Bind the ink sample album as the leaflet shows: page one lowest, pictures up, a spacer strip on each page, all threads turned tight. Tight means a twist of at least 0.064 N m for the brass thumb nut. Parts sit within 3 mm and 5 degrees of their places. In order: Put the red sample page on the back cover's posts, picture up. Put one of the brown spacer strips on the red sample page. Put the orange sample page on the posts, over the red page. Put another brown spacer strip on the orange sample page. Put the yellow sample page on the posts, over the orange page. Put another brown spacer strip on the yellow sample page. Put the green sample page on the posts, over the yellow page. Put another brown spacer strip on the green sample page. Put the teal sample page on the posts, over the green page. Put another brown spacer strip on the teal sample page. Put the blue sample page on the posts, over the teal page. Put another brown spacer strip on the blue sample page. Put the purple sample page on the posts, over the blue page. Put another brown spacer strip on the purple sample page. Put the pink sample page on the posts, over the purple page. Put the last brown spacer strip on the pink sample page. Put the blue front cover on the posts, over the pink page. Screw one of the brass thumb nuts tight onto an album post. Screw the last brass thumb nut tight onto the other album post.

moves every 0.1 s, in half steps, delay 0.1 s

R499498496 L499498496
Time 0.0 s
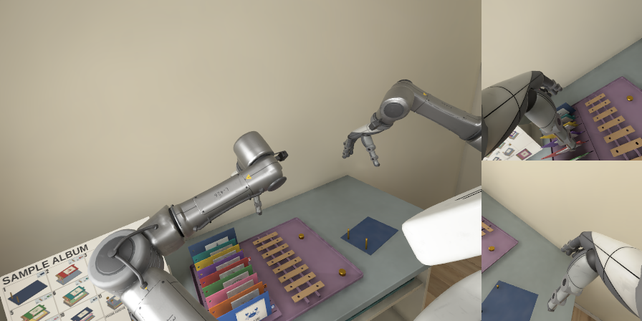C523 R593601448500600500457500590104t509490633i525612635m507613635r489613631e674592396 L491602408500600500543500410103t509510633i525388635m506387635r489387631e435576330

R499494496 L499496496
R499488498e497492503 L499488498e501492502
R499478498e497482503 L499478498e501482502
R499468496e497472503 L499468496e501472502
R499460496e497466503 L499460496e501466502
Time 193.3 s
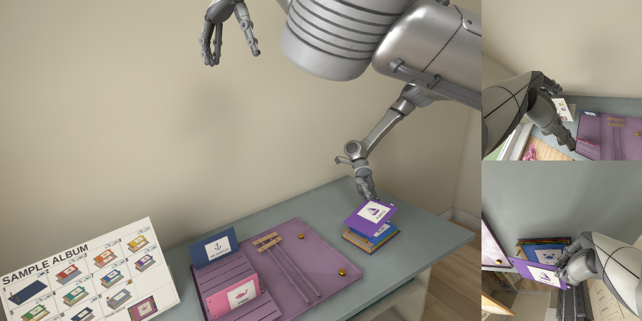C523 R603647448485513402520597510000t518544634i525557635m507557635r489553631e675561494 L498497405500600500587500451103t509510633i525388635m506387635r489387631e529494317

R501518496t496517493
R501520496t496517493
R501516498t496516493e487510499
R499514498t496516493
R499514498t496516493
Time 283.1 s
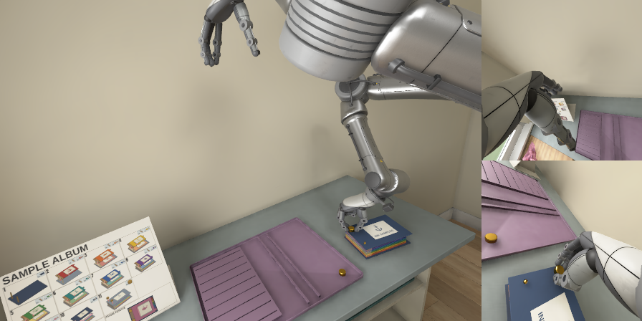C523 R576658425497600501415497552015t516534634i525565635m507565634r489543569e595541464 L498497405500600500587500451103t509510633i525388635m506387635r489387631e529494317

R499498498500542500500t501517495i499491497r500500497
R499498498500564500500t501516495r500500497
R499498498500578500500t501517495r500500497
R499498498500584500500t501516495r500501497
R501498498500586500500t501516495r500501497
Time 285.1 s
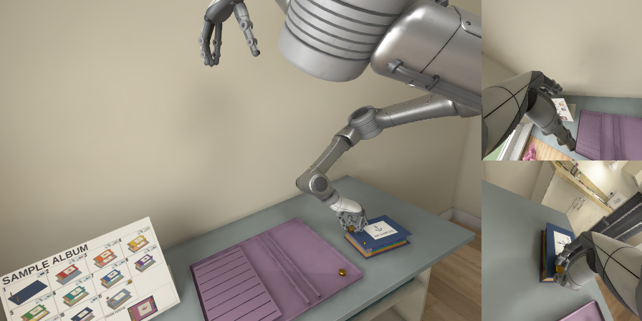C523 R575658425503600499595496468013t516535634i526565635m506564635r489547560e610576472 L498497405500600500587500451103t509510633i525388635m506387635r489387631e529494317

R504498499501586502500t500517494
R504498499501586502500t500517494
R502498499499586502500t500516495i497489497m500496499
R502498499499586502500t500516495m500497499
R504498499498586501500t500516495i497488496
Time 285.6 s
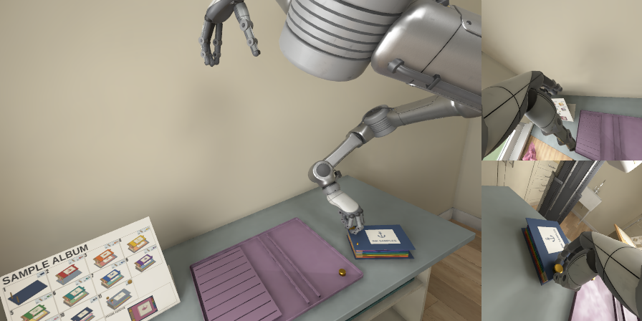C523 R575658426501600497544497410013t516535633i526567636m506562634r489547560e629580481 L498497405500600500587500451103t509510633i525388635m506387635r489387631e529494317

R504500499499584502500t499516495
R504498499499580502500t499516495
R503498497499574502500t499517495m500498499
R501498498499568502500t499516494
R503498495499562502500t499515495m500498499
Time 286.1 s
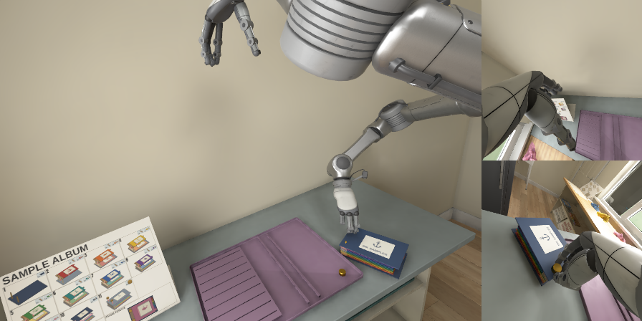C523 R575658426499600497472497404011t516536634i525567636m506560633r489547560e649580488 L498497405500600500587500451103t509510633i525388635m506387635r489387631e529494317

R505498495501554502500t499515495i498486496m500496499
R503498495501540502500t498514496m500496499
R503498495499526502500t498513496
R503498495501514502500t500511496i500493498
Rt499500501i501502501m500504502r500501498
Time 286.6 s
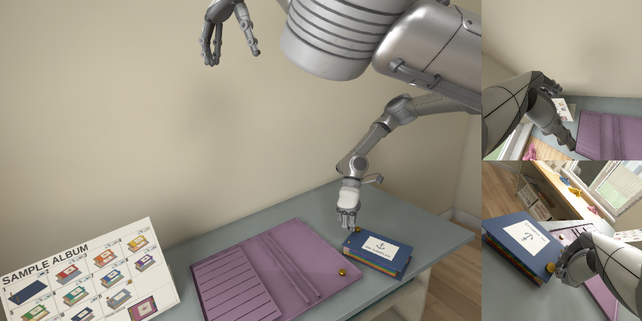C523 R575658426497600496438496422000t518546631i524557633m506556632r489547560e656575491 L498497405500600500587500451103t509510633i525388635m506387635r489387631e529494317

R501498496500500500500t498492503i501504502m500505503r500500499
Rr500499503
Rt498492503i501504501m501505502r500496511
Rt499496501i500504500r500497510
Ri500504500r500498507
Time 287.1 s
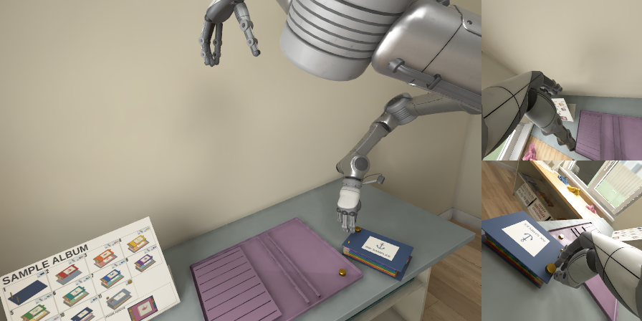C523 R575658426497600497437496422008t516538635i526562635m507563635r489544567e656575491 L498497405500600500587500451103t509510633i525388635m506387635r489387631e529494317

R501498498t500498500i500504500m500503500r500500503
R501498498502500499500t499495500i500505500m500506500
R501492498t499492500i500508500m500508500
R501486496502498499500m500507500
R501480496502494499500
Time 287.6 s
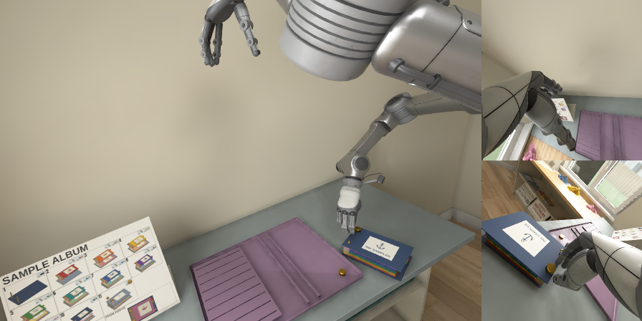C523 R576658426498600497437496422024t515531634i525571635m507571636r489543571e656574491 L498497405500600500587500451103t509510633i525388635m506387635r489387631e529494317

R501478496500486500500
R501480498500476500500t500499500
R503486497500464500500
R505492496500452500500
R505496496500444500500
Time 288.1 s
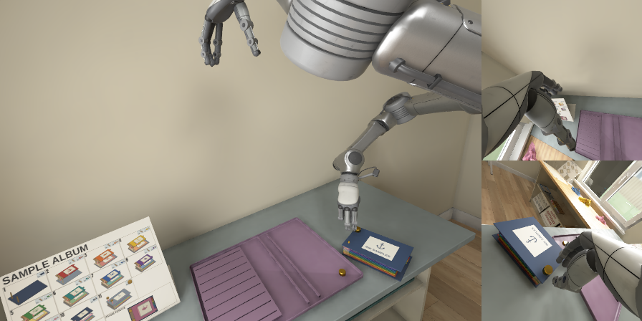C523 R576653426498600497456497410029t515528634i525573635m507574636r489543571e654574491 L498497405500600500587500451103t509510633i525388635m506387635r489387631e529494317

R507498494499436498500
R509498493501426498500
R510498493502418499500
R510496493502416499500
R510496493501414498500
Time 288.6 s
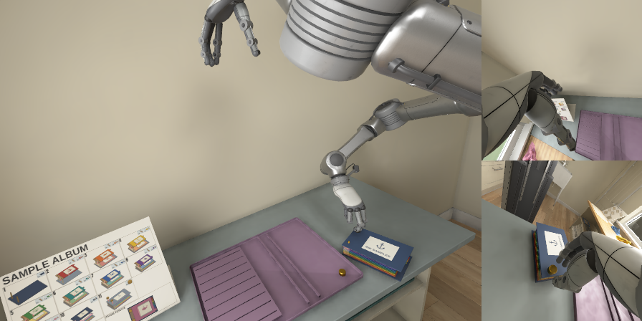C523 R578653425500600496520497402029t515528634i525573635m507574636r489543571e643577487 L498497405500600500587500451103t509510633i525388635m506387635r489387631e529494317

R509498493501412498500
R507498494504412499500
R505498495504414499500
R503498497504414499500
R501498498504412499500
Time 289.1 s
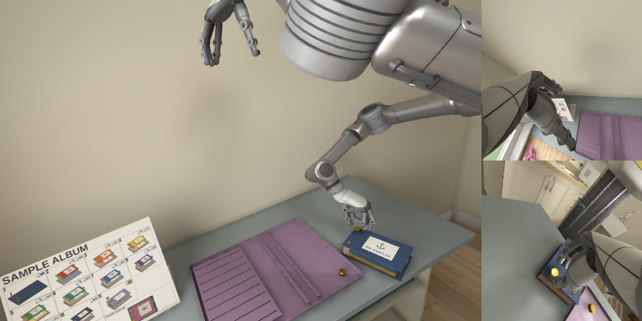C523 R580653424502600497584497446029t515528634i525573635m507574636r489543571e623576480 L498497405500600500587500451103t509510633i525388635m506387635r489387631e529494317

R501498498504412499500
R501498498504412499500
R499500498504412499500
R499498498504414499500e439464461
R501498498504414499500e442450465
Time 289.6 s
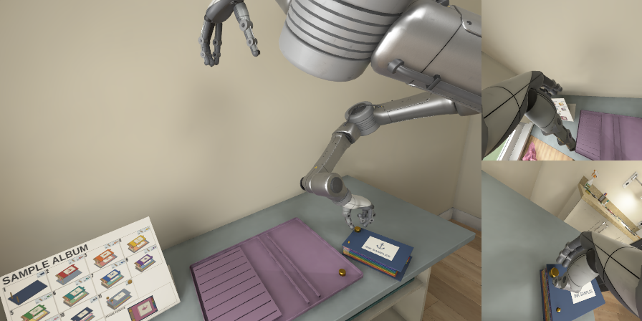C523 R580653423503600500597497524029t515528634i525573635m507574636r489543571e607571470 L498497405500600500587500451103t509510633i525388635m506387635r489387631e529494317

R501498498502412501500
R502498499502412501500
R502498499502414499500
R502498499502414499500
R502498499502414499500
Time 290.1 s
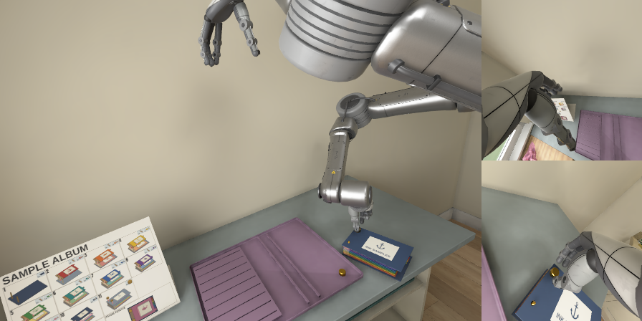C523 R580653423502600503550496586029t515528634i525573635m507574636r489543571e596560463 L498497405500600500587500451103t509510633i525388635m506387635r489387631e529494317

R502498499500414500500
R501500498500414500500e484458488
R504504499501414502500
R504506499501414502500e498468501
R502508499500414500500
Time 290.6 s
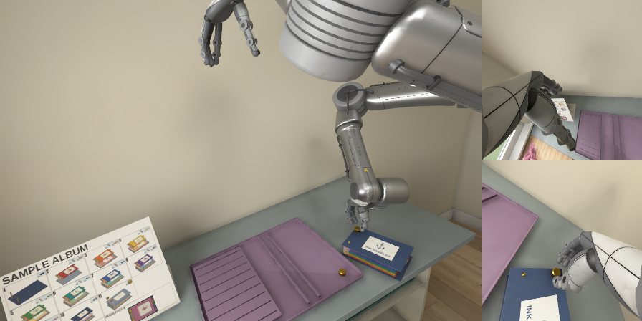C523 R580654423499600504472496596029t515528634i525573635m507574636r489543571e591550459 L498497405500600500587500451103t509510633i525388635m506387635r489387631e529494317

R502510499500416500500
R504512501500422500500
R504510499500436500500
R502508499500458500500
R502506499500482500500
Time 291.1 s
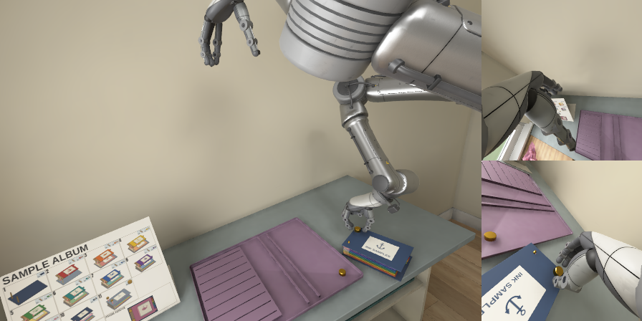C523 R580657423498600503417497556029t515528634i525573635m507574636r489543571e592542460 L498497405500600500587500451103t509510633i525388635m506387635r489387631e529494317

R502502499499496502500
R502500499
hold
hold
hold
R502498499502502499500t501504500i500497500m500496500
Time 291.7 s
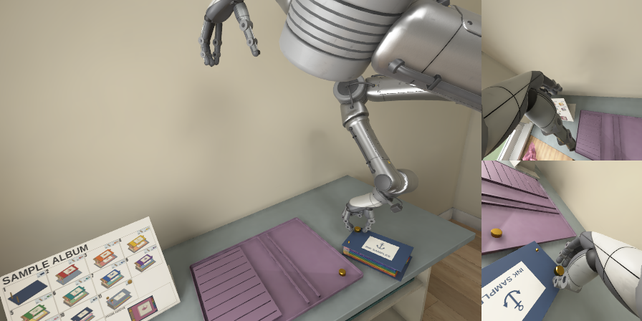C523 R580658423497600502415496552029t515528634i525573635m507574636r489543571e592542461 L498497405500600500587500451103t509510633i525388635m506387635r489387631e529494317

R502498501502504499500t501505500i500494500m500494500
R502498499500504500500t501505500i500496500m500494500
Rt501504500i500496500m500494500
R502500499500502500500t501504500i500496500
R500500500500504500500t500506498i500498499m500497498r500500499
